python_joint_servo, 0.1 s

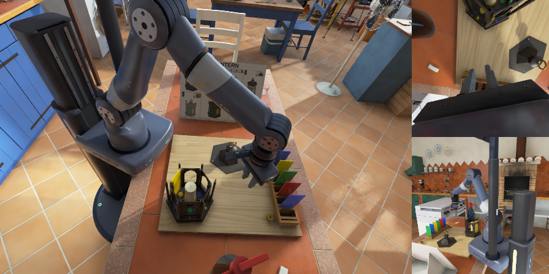R joints 0 37 79 0 65 -53, 545 3 202, 0 0 -100, -80 60 0, 24. Torso joints 483. Base. Camera 521 -353 748, -24 61 -75, 89 45 8
arm.servo_j([-0.005, 0.644, 1.372, 0.002, 1.128, -0.926])
arm.gripper.move(0.024)
torso.move(0.483)
base.move(0.000, 0.000, 0.000)

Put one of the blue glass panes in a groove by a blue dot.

arm.servo_j([-0.039, 0.777, 1.169, 0.002, 1.199, -0.743])
